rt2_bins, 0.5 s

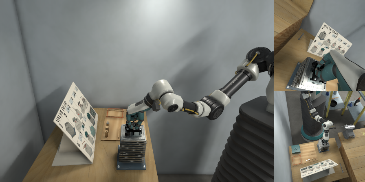R 606 -360 213, 0 0 -100, 74 -67 0, 1, tips 14 35 124, 16 57 125, 7 45 63, -10 43 56, -22 42 51. Base. Camera 975 153 698, -53 -73 -43, -83 55 8

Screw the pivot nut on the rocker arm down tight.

0 128 128 128 128 128 128 222 120 98 139 123 155 137 128 126 130 128 127 131 128 127 131 128 128 128
